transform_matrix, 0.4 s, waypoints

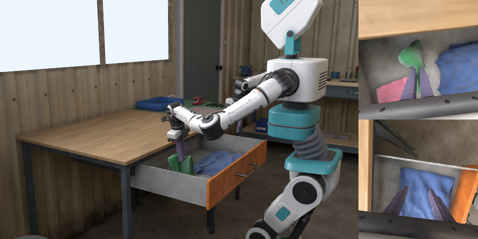R 437 -220 814, 18 -1 -98, -98 -1 -18, 60. L 509 212 748, 0 -24 -97, 1 -97 24, 9. Base. Camera -344 1608 1303, 52 -83 -22, -85 -53 0
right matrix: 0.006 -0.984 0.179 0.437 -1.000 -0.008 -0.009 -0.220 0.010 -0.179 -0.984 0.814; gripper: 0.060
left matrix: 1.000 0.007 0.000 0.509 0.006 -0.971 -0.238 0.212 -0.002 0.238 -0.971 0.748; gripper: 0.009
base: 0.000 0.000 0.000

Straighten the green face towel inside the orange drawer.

left matrix: 1.000 0.004 -0.005 0.508 0.002 -0.963 -0.268 0.181 -0.006 0.268 -0.963 0.771; gripper: 0.006
